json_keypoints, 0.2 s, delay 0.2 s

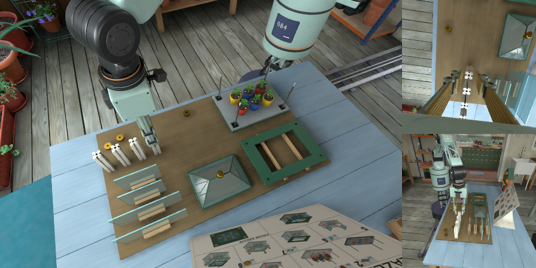R 1054 17 138, 0 0 -100, 43 90 0, 40. Base. Camera 1188 348 680, -38 -34 -86, -66 75 -1
{"arm": {"points": [1053.9, 17.7, 258.3, 1040.8, -9.5, 138.4, 1066.7, 44.4, 138.2]}, "base": [0.0, 0.0, 0.000]}

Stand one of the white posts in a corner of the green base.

{"arm": {"points": [1054.0, 17.8, 225.5, 1041.2, -9.4, 105.6, 1067.1, 44.5, 105.5]}, "base": [0.0, 0.1, 0.000]}
